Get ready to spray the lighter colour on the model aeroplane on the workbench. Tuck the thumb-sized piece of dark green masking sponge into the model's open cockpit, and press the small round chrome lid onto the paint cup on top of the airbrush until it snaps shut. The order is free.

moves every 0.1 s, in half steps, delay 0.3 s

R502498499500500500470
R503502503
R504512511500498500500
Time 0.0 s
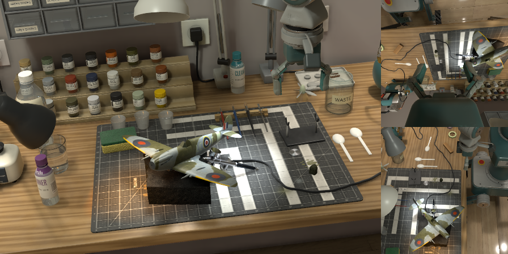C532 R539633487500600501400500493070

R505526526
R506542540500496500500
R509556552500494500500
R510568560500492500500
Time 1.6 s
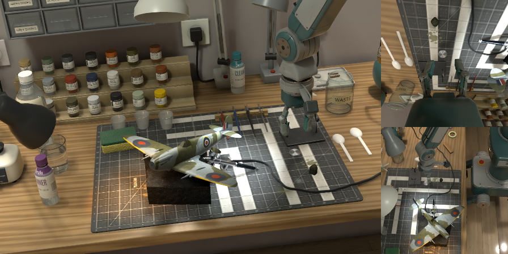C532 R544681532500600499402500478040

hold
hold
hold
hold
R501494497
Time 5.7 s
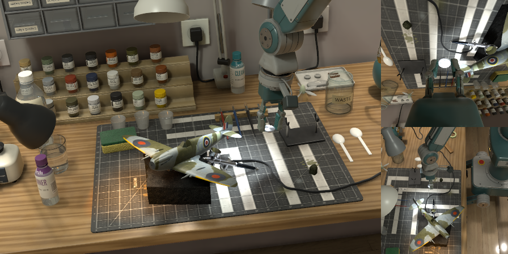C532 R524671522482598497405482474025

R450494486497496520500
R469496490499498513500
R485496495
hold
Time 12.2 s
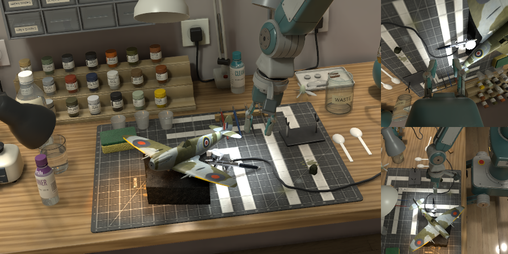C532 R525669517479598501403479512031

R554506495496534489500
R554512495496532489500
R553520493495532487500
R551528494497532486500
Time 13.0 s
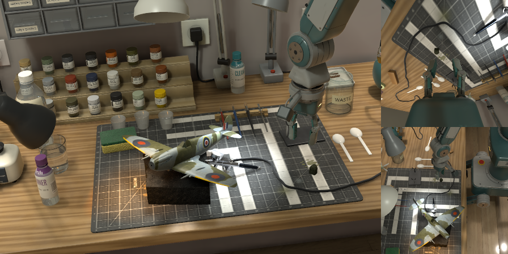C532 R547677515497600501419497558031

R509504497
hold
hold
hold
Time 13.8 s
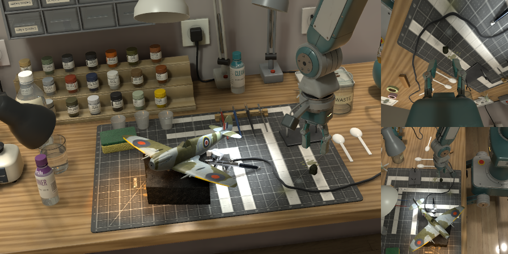C532 R551681515500600500425500566031

R499528498
R499524498500502500500
R502518499
R502514499
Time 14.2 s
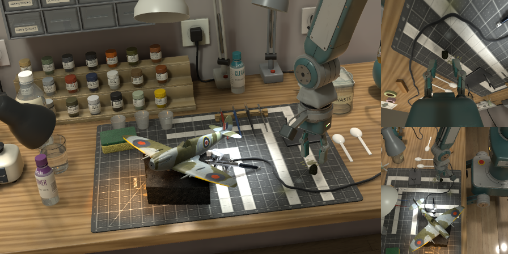C532 R550688515500600500426500567031

R502506499
hold
hold
R501496497500500500481
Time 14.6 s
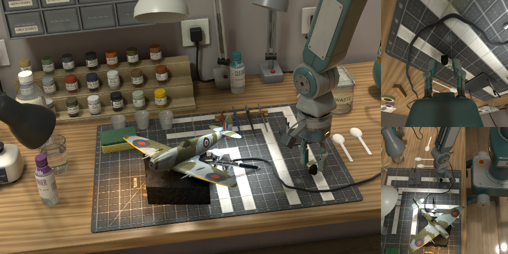C532 R550691515500600500426500567031

hold
hold
R502498499
hold
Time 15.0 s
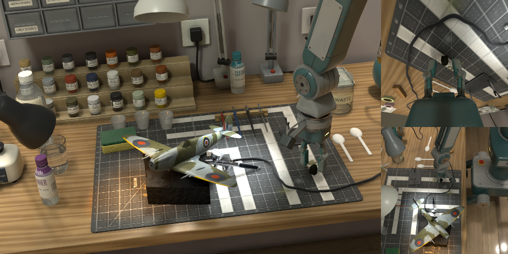C532 R550691515500600500426500567023

hold
hold
R497484499
R491470499
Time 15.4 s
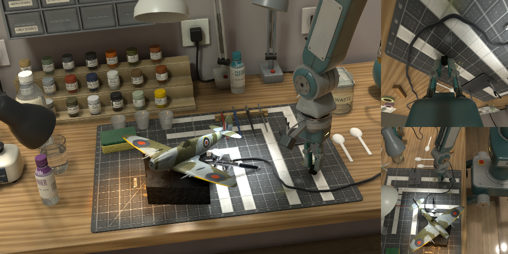C532 R550691515500600500426500567012

R483450500
R477430500
R468414501
R460406500
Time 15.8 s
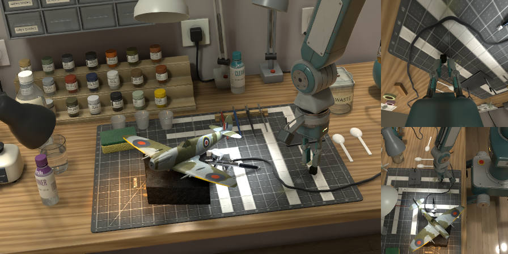C532 R548686515500600500426500567012

R445410501499498503500
R430424500495498504500
R417444501493500505500
R404462501494500507500
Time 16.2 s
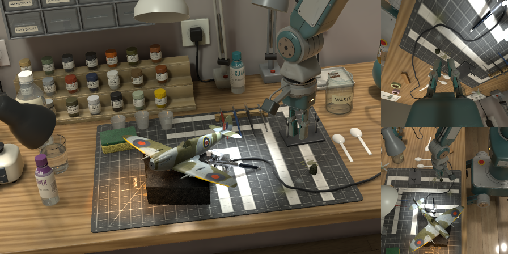C532 R539667515500600500426500567012

R398480501492498507500
R398490501490498508500
R396496502491500510500
R398498501493500509500
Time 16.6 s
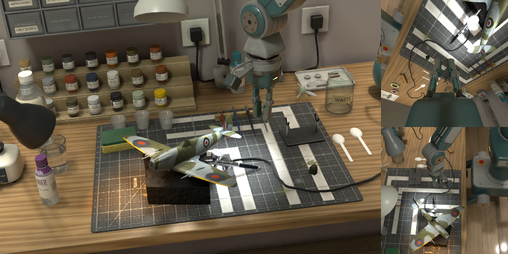C532 R518658516496600495425500566012

R408498500492500507500
R423498501494500507500
R447498500496498506500
R468498499498498505500
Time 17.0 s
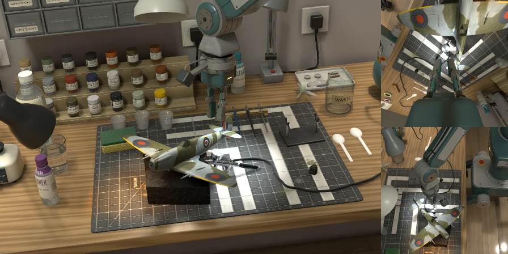C532 R496658516490599488425501566012

R485498499
hold
hold
hold
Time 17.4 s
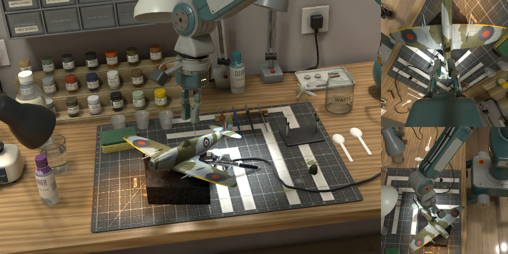C532 R487658517488598486424500565012

hold
R515500499502500499519
R529504498
R546512498503500497500
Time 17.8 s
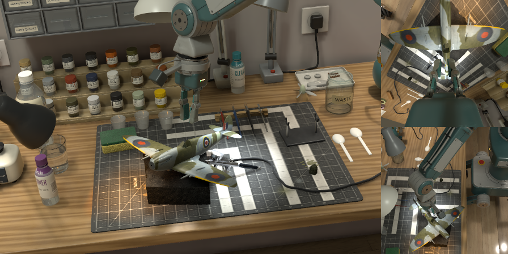C532 R487658517488598486424500565012

R563518498505502496500
R581526496505502496500
R592528496505500496500
R597530496507500495500
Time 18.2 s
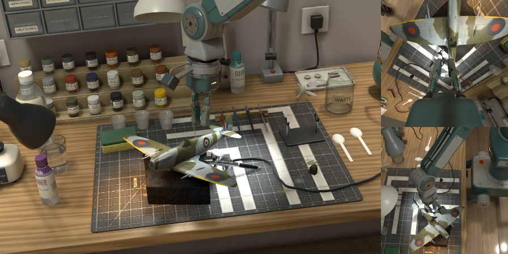C532 R497662516490599488425500566013

R599530496506500493500
R599532496506500493500
R599532496506498493500
R599532496506500493500
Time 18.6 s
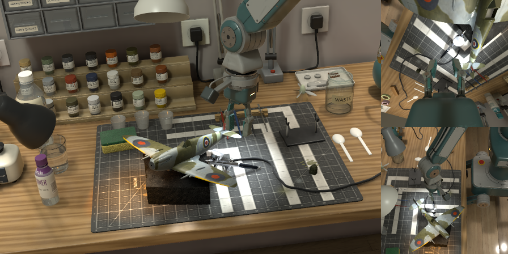C532 R517669516493599492425500566031

R595530497509500495500
R584526497507500495500
R571522495504500494500
R552514496
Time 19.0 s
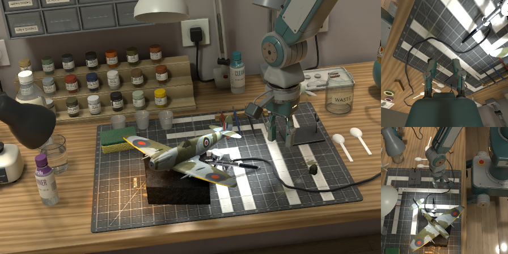C532 R538677515497600497425500566031

R535508498503500497500
R519502499
hold
hold
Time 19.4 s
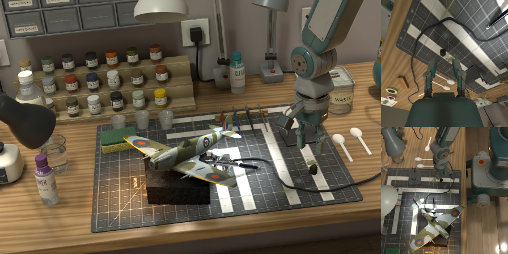C532 R550681515500600500425500566031

hold
R499506498
R499516498500502500500
R502524499
